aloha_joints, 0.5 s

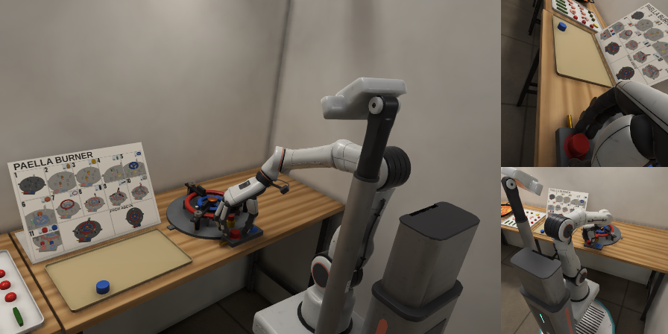R joints 4 -16 131 23 69 -109, 419 108 43, -2 1 -100, 42 91 0, 43, tips 21 35 177, 34 98 178, 9 100 178, -14 58 90, -30 56 80. Torso joints 301. Base. Camera -480 796 760, 72 -57 -39, -58 -81 12
[0.077, -0.280, 2.289, 0.398, 1.211, -1.902, 0.31, 0.021, 0.035, 0.177, 0.034, 0.098, 0.178, 0.009, 0.100, 0.178, -0.014, 0.058, 0.090, -0.030, 0.056, 0.080, 0.301, 0.000, 0.000, 0.000]

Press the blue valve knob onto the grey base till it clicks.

[-0.050, -0.327, 2.253, 0.367, 1.186, -1.719, 0.34, 0.022, 0.033, 0.177, 0.034, 0.100, 0.178, 0.009, 0.101, 0.178, -0.014, 0.057, 0.094, -0.030, 0.056, 0.085, 0.301, 0.000, 0.000, 0.000]
